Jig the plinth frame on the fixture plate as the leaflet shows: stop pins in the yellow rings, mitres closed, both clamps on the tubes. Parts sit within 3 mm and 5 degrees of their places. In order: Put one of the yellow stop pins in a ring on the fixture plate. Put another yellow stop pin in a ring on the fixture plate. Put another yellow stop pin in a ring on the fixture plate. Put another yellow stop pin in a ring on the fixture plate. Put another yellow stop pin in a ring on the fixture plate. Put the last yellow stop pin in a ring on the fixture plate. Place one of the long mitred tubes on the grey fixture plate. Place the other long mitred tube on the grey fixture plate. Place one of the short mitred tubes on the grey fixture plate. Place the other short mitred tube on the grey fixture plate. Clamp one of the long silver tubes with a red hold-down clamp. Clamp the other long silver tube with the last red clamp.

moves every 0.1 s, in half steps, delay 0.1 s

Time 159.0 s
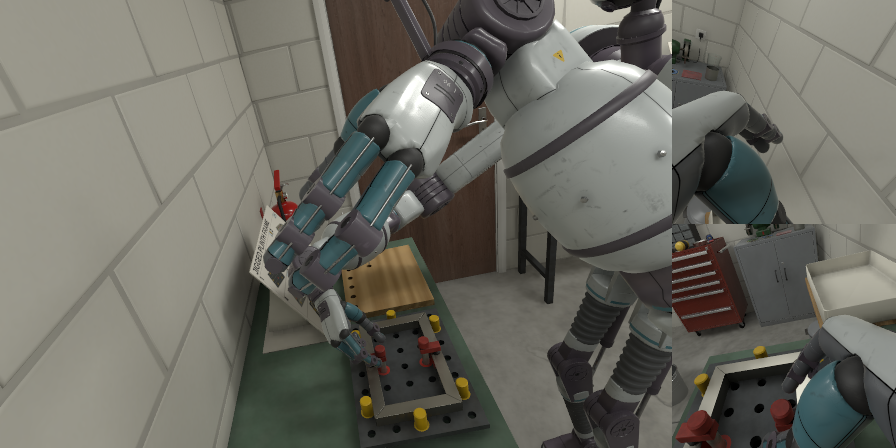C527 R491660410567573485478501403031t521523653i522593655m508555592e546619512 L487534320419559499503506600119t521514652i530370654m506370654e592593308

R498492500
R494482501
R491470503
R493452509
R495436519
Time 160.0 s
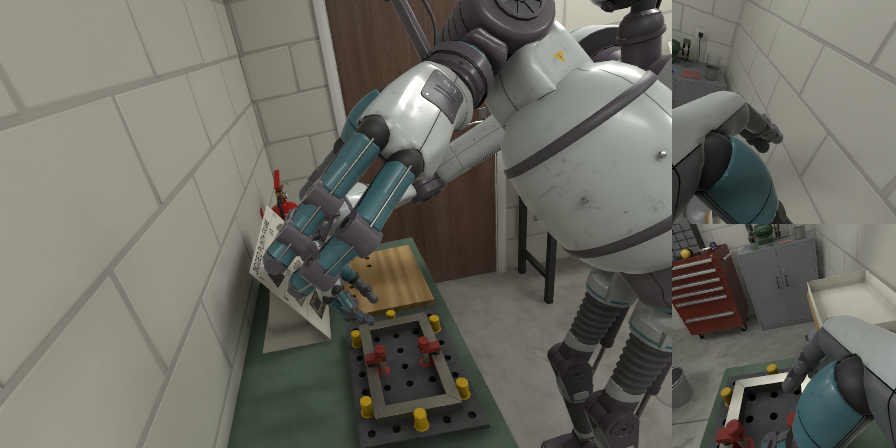C527 R491636421566574486477501403031t521523653i522593655m509555593e543613527 L487534319419559499503505600119t521514652i530370654m506370654e592593308

R537454605e529500600
R537478605e535506592
R532498594e537510578
R525512573e534512558
R515514547e523508536
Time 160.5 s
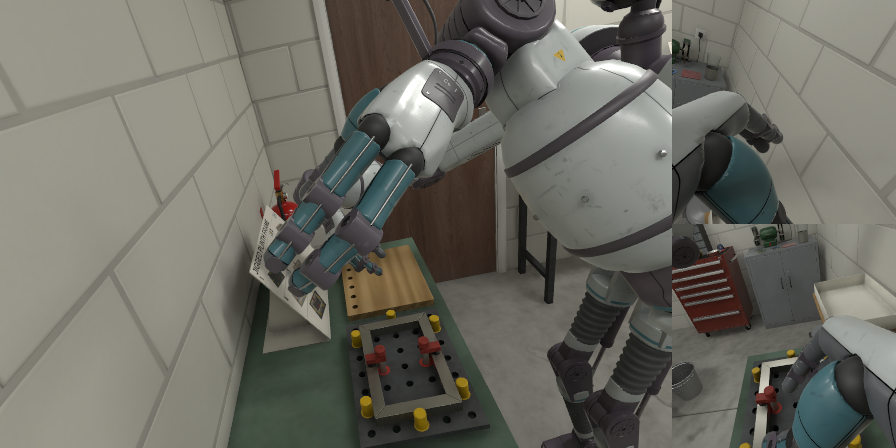C527 R501626448565574485477501403031t521523653i522593655m509555593e551613552 L487534320419559499503506600119t521514652i530370654m506370654e592593308

R509512524e513504518
R503508509
hold
hold
hold
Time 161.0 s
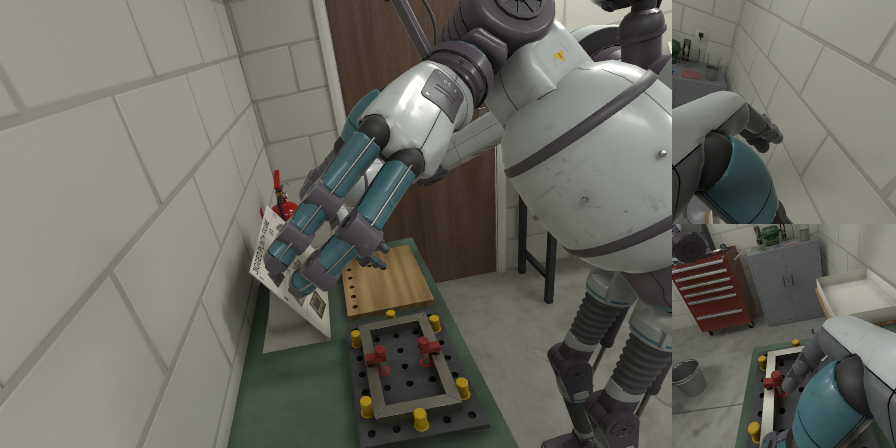C527 R503628454566574485477501403031t521523653i522593655m509555593e554615557 L487534319419559499503506600119t521514652i530370654m506370654e593593308

hold
hold
hold
hold
hold
